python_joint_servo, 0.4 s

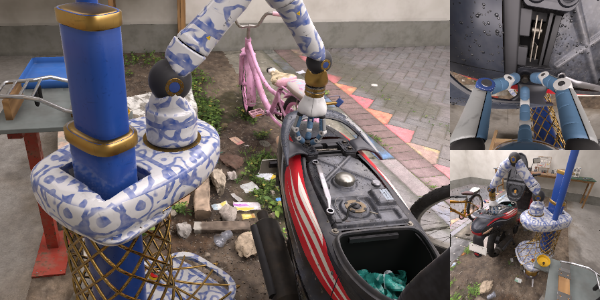R joints 32 34 2 110 -2 36 125, 436 -219 61, 0 1 -100, -90 -44 0, 21, tips 0 -18 147, 16 9 147, -16 9 147. Torso joints 478. Base. Camera -696 -799 705, 68 55 -49, 64 -77 3
arm.servo_j([0.563, 0.600, 0.041, 1.926, -0.029, 0.623, 2.177])
arm.gripper.move(0.021)
arm.move_thumb(0.000, -0.018, 0.147)
arm.move_index(0.016, 0.009, 0.147)
arm.move_middle(-0.016, 0.009, 0.147)
torso.move(0.478)
base.move(0.000, 0.000, 0.000)

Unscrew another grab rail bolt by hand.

arm.servo_j([0.426, 0.619, -0.127, 1.924, 0.134, 0.614, 2.746])
arm.gripper.move(0.020)
arm.move_middle(-0.015, 0.008, 0.147)
